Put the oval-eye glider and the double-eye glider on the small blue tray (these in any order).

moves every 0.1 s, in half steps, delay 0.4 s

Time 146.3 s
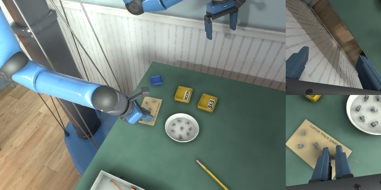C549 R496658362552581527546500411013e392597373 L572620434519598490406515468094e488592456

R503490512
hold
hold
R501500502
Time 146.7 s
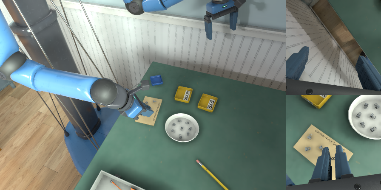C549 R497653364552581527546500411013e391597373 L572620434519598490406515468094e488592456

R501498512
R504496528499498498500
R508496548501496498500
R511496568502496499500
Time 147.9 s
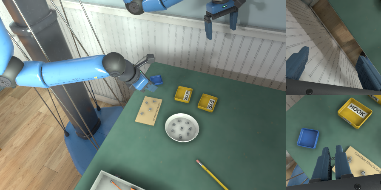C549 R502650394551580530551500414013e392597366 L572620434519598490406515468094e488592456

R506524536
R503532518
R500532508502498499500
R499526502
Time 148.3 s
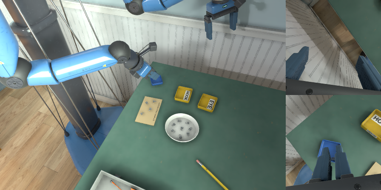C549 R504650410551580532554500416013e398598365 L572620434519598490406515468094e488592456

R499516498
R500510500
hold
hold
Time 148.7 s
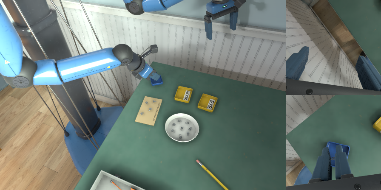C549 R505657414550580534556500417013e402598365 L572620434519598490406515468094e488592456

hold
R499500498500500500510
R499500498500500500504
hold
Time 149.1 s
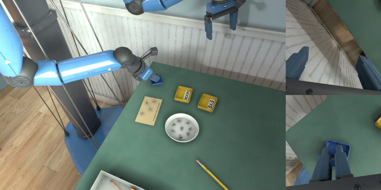C549 R505659414550580534556500417013e402598365 L572620434519598490406515468094e488592456

hold
hold
hold
hold
hold
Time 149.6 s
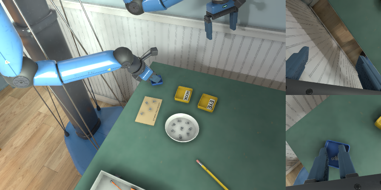C549 R505659413550580534556500417023e402598365 L572620434519598490406515468094e488592456

R500492500
R500476500
R499462488500504500500
R496452466498510501500
R495460445499512502500
R493484431501512502500 L498498501
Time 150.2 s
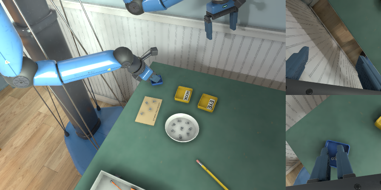C549 R505658413550580534556500417017e402598365 L572620434519598490406515468094e488592456

R496500435500510500500
R496504451498508501500
R498502471498506501500
R499500488
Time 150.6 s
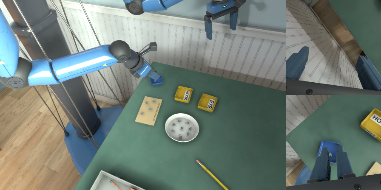C549 R504649406551580530551500414017e398598365 L572620434519598490406515468094e488592456

hold
hold
R499504488500500500505
R499510473
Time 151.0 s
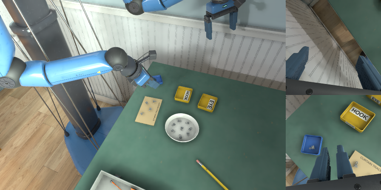C549 R504649395553581527545500411017e394597365 L572620434519598490406515468094e488592456

R500516463
R498518459
R498520465
R500522473
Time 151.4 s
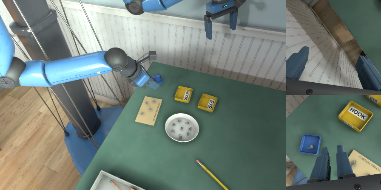C549 R504649395553581526545500411017e394597365 L572620434519598490406515468094e488592456

R499522484
R500520494
R499516498
R500508500
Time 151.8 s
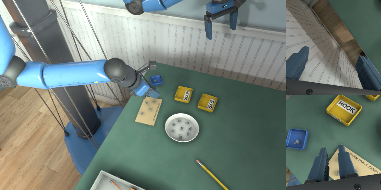C549 R503654386553581527545500411022e393597367 L572620434519598490406515468094e488592456

R500504500
hold
hold
R498500501500500500486
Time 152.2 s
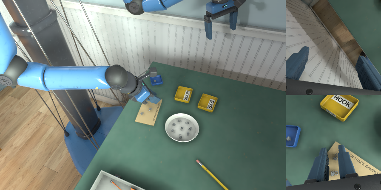C549 R503658383553581527545500411022e393597367 L572620434519598490406515468094e488592456

hold
hold
hold
hold
R500498500500500500497
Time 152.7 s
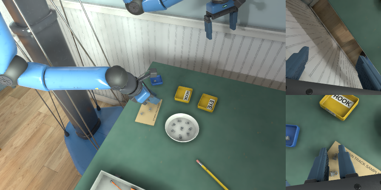C549 R503659383553581527545500411022e393597367 L572620434519598490406515468094e488592456

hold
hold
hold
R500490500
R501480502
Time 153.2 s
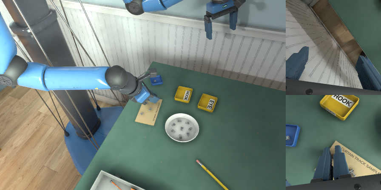C549 R503659383553581527545500411009e393597367 L572620434519598490406515468094e488592456

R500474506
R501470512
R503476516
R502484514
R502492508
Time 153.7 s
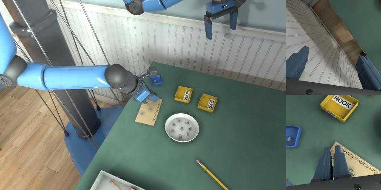C549 R503656384553581527545500411009e393597367 L572620434519598490406515468094e488592456

hold
hold
hold
R502498514500498500500
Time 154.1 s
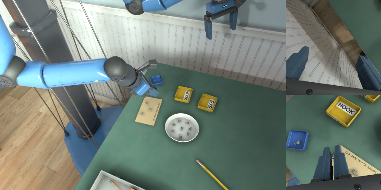C549 R504652386553581526545500411009e393597367 L572620434519598490406515468094e488592456

R504496530500496500500
R508494550500494500500
R512492563501492498500
R512490571501492498500
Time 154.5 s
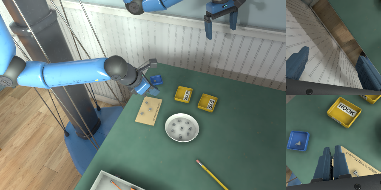C549 R504651387553581527545500411009e393597367 L572620434519598490406515468094e488592456

R512492571502492499500
R510500564502492499500
R509510554502492499500
R506522536500494500500
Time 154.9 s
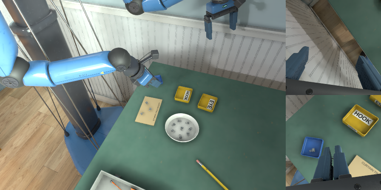C549 R506650399552580529549500413009e396598365 L572620434519598490406515468094e488592456

R503532518500496500500
R500532508501496498500
R501526502
R500518500500500500500
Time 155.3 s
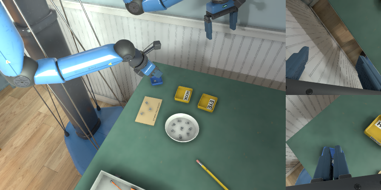C549 R508651412551580533554500416009e403598366 L572620434519598490406515468094e488592456

R500510500
hold
hold
hold
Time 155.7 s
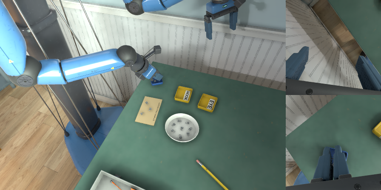C549 R508658414551579534556500417009e404598366 L572620434519598490406515468094e488592456

R498500499500500500507
hold
R500500500
hold
hold
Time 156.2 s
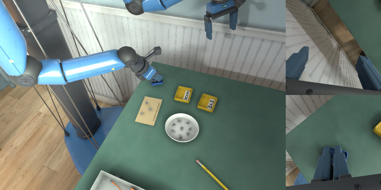C549 R508658414551579534556500417009e405598367 L572620434519598490406515468094e488592456

hold
R500492500
R500480500
R495464497
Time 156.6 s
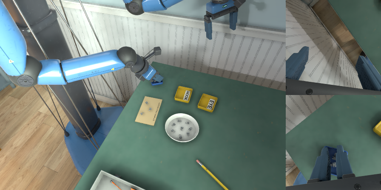C549 R508659414551579534556500417016e405598367 L572620434519598490406515468094e488592456

R488446495
R473440487
R453442474
R442446467
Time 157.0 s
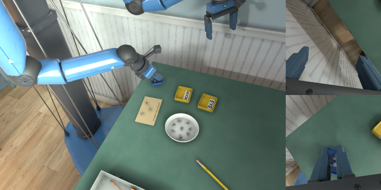C549 R508656414551579534556500417016e404598366 L572620434519598490406515468094e488592456

R443452469
R449462473
R458470477
R468476482
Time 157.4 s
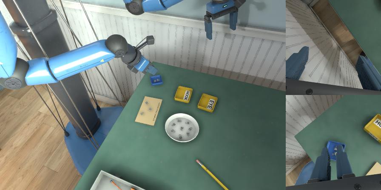C549 R501643409551579534556500417016e397598364 L572620434519598490406515468094e488592456

R478482488
R486488494
R493494498
hold
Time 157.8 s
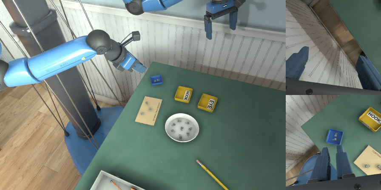C549 R490634403551579534556500417016e385595361 L572620434519598490406515468094e488592456

hold
hold
hold
hold
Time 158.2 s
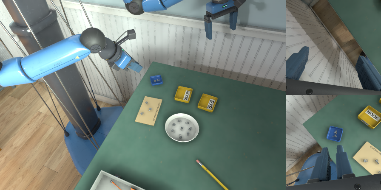C549 R487632402551579534556500417016e381594360 L572620434519598490406515468094e488592456

R500500500
hold
hold
hold
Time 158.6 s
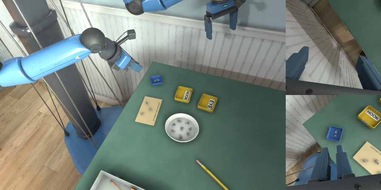C549 R487632402551579534556500417016e381594360 L572620434519598490406515468094e488592456

hold
hold
hold
hold
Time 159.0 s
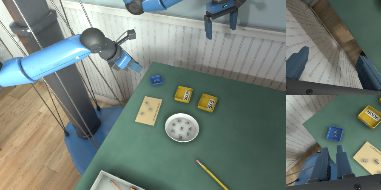C549 R487632402551579534556500417016e381594360 L572620434519598490406515468094e488592456

done
